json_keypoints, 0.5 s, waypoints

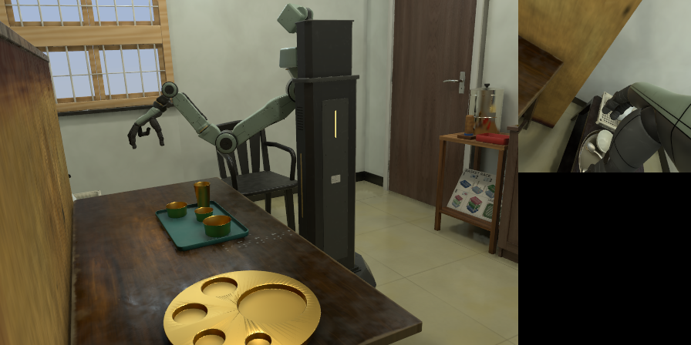R 338 648 879, 0 0 -100, 25 97 0, 101, tips 19 -4 149, 31 116 150, 8 116 150, -13 48 80. Base. Camera -1474 995 1185, 87 -43 -25, -45 -89 -5
{"arm": {"points": [338.4, 648.1, 999.4, 323.1, 589.3, 879.5, 353.0, 706.5, 879.2], "thumb": [19.2, -4.1, 148.7], "index": [31.1, 115.6, 149.7], "middle": [8.2, 116.1, 149.9], "ring": [-13.4, 48.4, 80.0]}, "base": [0.0, 0.0, 0.000]}

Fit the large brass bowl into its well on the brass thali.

{"arm": {"points": [338.1, 648.0, 999.6, 322.8, 589.2, 879.7, 352.8, 706.4, 879.4], "thumb": [19.3, -4.1, 148.8], "index": [31.1, 115.8, 149.6], "middle": [8.1, 116.8, 149.8], "ring": [-13.4, 48.6, 79.3]}, "base": [-133.5, 0.8, -0.013]}
